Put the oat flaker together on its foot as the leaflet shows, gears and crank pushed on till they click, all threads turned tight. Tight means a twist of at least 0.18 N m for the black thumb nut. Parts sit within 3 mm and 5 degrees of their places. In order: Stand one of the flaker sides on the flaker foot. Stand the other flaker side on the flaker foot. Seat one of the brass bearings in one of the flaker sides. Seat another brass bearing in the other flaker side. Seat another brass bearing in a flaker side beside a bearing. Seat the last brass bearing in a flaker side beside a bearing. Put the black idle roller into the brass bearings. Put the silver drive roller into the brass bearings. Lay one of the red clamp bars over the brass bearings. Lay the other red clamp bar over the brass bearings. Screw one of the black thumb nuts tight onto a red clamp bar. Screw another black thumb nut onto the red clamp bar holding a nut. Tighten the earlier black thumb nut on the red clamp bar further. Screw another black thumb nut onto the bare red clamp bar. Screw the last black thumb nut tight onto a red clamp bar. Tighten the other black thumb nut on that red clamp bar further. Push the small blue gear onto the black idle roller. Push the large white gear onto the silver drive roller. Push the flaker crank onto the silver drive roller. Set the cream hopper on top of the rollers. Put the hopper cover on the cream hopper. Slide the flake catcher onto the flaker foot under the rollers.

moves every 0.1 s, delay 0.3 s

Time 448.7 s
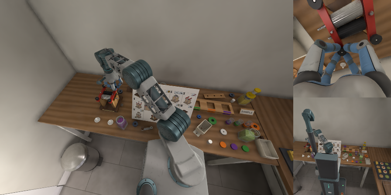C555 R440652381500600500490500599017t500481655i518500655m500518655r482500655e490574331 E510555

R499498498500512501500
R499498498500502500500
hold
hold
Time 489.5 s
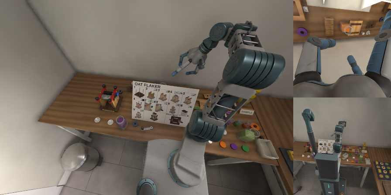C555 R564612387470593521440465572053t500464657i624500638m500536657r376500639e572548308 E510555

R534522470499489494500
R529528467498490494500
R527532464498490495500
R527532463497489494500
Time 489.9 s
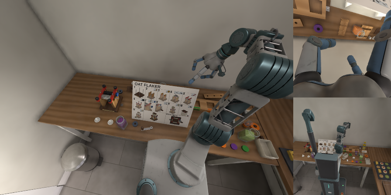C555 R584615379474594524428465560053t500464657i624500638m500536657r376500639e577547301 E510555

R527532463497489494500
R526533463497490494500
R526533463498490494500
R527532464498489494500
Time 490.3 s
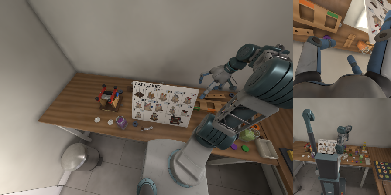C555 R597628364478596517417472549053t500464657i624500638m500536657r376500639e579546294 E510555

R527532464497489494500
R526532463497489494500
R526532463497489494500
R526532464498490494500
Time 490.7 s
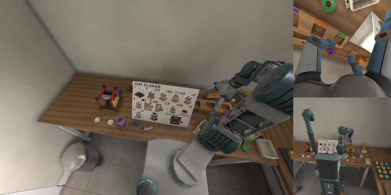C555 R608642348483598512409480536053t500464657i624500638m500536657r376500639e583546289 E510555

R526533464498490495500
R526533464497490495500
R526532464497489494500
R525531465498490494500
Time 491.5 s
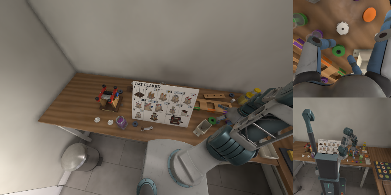C555 R631671316496600501400496506053t500464657i624500638m500536657r376500639e600549286 E510555

R501505498
hold
hold
R500500500
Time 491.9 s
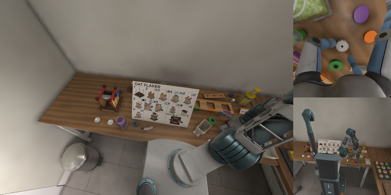C555 R637679308499600500400499498053t500464657i624500638m500536657r376500639e607552287 E510555

hold
R500501500
R500503500500499500500
R499507500500498500500
R499512500500498500500
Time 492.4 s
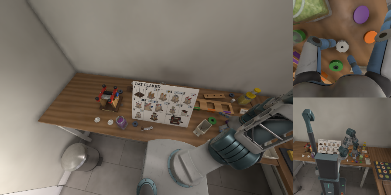C555 R637679309500600500400500499053t500464657i624500638m500536657r376500639e607552287 E510555

R500516500500498500500
R500514500
R500509500
hold
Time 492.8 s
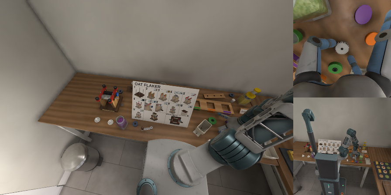C555 R637683309500600500400500496053t500464657i624500638m500536657r376500639e610553289 E510555

hold
Rt500505500m500495500
Rt500511500m500489500
Rt500511500m500488500
Rt500504499m500492498
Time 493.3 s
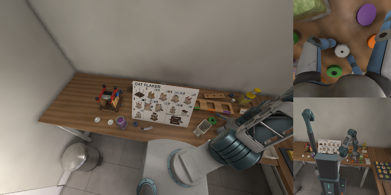C555 R637686309500600500400500496053t500464657i624500638m500536657r376500639e613555291 E510555

Rt500508496i496500503m500485494r504500503
R500502500t500513494i493500506m500479490r507500506
hold
Ri493500505r507500505
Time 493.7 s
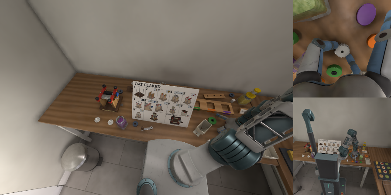C555 R637686309500600500400500495038t500472658i624500638m500529658r376500639e613555291 E510555

Ri493500505r507500505
Ri493500505r507500505
Ri493500505r507500505
R500500500i493500505r507500505
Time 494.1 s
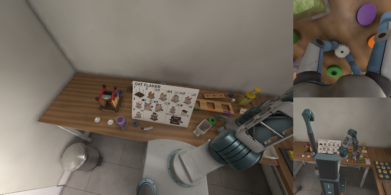C555 R636686309500600500400500496035t500473656i617500644m500527657r383500644e613556291 E510555

R500497500i493500504r507500504
R500492500t500512495i493500504r506500504
R496482501500499500500
R491474502500497500500i495500502r504500502
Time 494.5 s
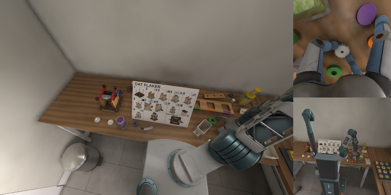C555 R636686309500600500400500496035t500473656i608500650m500527657r392500650e613555291 E510555

R482467504501495501500i496500502r500500499
R474462506501493501500
R468459507500491502500i497500501r502500501e460486467
R465458508500490502500r505500502e466491459
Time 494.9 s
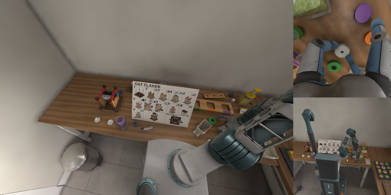C555 R635679309500600500400500494035t500473656i601500654m500527657r398500654e606552287 E510555

R465458507500490503500e473495456
R465458507501490503500e480499458
R465458508501490503500e487501461
R464458508500491503500e491502467
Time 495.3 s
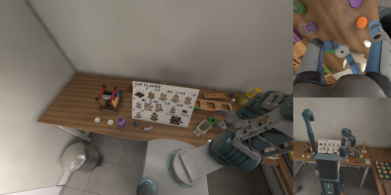C555 R622662312499600501402499481035t500473656i597500656m500527657r400500654e590546274 E510555

R463460508500491503500
R461464509500490503500
R457475510500490503500
R453486511501490503500
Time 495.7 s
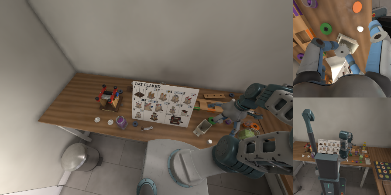C555 R607644315496600501405497468035t500473656i597500656m500527657r403500656e582546257 E510555

R449495512501490503500
R446501512501490503500
R445504513502490503500e513498513
R445504513502490503500e516495519
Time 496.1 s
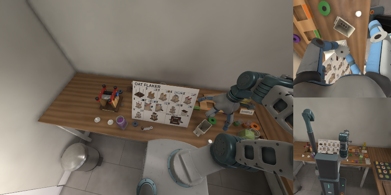C555 R589633319493600502411495455035t500473656i597500656m500527657r403500656e580548250 E510555

R445503511502490503500e511495524
R444504512502490503500
R444504513502490502500
R445504513502490502500
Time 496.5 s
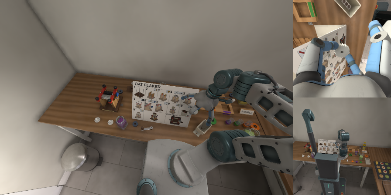C555 R566634324490599503419494442035t500473656i597500656m500527657r403500656e585548255 E510555

R445504512502491503500
R445504512502491503500
R446504512502490502500
R446504512503490502500
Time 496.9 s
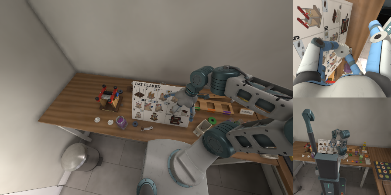C555 R543636329488599504428494431035t500473656i597500656m500527657r403500656e585546268 E510555

R446504512503490502500
R446503511502490502500
R446504512502491502500
R446504512502491502500
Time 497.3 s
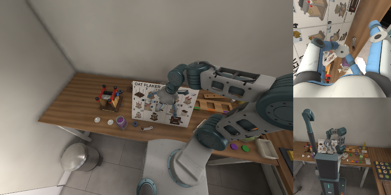C555 R520637334484599505439494421035t500473656i597500656m500527657r403500656e576545283 E510555

R446504512503491503500
R446503512503490503500
R447503512503490502500
R447504512502491502500
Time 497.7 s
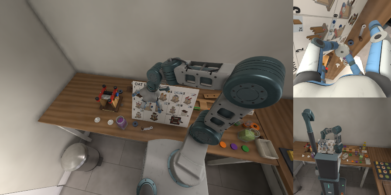C555 R496639339482598504451495413035t500473656i597500656m500527657r403500656e560546296 E510555

R447504512502491502500
R446503512503490502500
R446503512503491502500
R448505511502491502500
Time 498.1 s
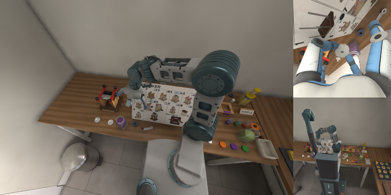C555 R473641344478598505464496407035t500473656i597500656m500527657r403500656e543548306 E510555

R457508510502492502500
R467510508502494502500
R481510505
R493509502501499501500
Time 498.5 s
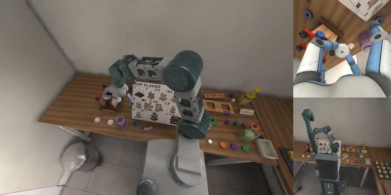C555 R450642349476597504478498403035t500473656i597500656m500527657r403500656e525554313 E510555

R499505501
hold
hold
R502499500t500510496m500483492
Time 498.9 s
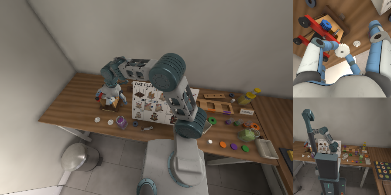C555 R441647351474597504483500401035t500473656i597500656m500527657r403500656e516557316 E510555

R502498500500500501500t500507498m500487495
R502501500t500505498m500490496
R501506500t500504499m500493498
R501508500t500503499i502500499m500494498r498500500
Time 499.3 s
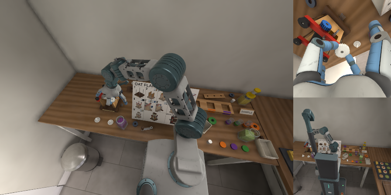C555 R441647351474596504483500401035t500473656i597500656m500527657r403500656e516557316 E510555

R502508500t500503499i505500498m500496498r495500498
R502507499t500502499i507500497r493500497
R500508500i509500496m500497499r492500496
R497506500i508500495r492500495
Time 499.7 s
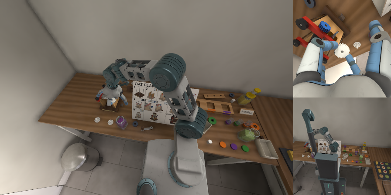C555 R441649351473596504483500401036t500472657i598500655m500528657r402500655e517558316 E510555

R497505501t500501500i507500496r493500495
R497503501i506500496r494500496
Ri505500497m500498499r495500497
Ri504500497r496500498
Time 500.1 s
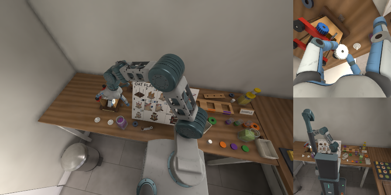C555 R441652351473596504483500401037t500472657i607500651m500528657r393500651e516559317 E510555

Rr497500498
Ri502500498m500498500
Ri502500499r497500498
Rt500503499i502500499m500496499r498500499
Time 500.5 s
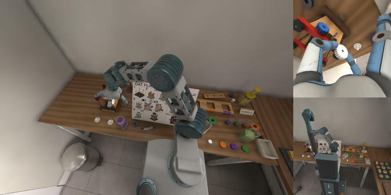C555 R441653351473596504483500401037t500472657i613500647m500528657r387500647e515559317 E510555

R502501500502500500500t500507497i500500501m500489496r501500500
R506502501506500500500t500512495i497500502m500482492r501500501
R511503501511500499500t500513495i496500503m500480491r504500503
R515505502515500499500i496500503m500480491r507500505
